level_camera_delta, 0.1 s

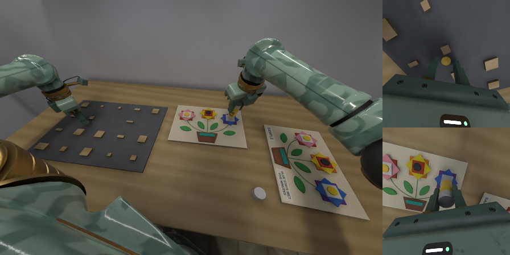R 168 325 384, -2 96 26, 95 -7 31, 29. L -452 387 382, 1 100 1, 71 0 -70, 36. Base. Head 32 49. Camera 413, 0 75 66, 100 0 0

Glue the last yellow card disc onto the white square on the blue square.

R500507500500500500490 L499507500 B500500500
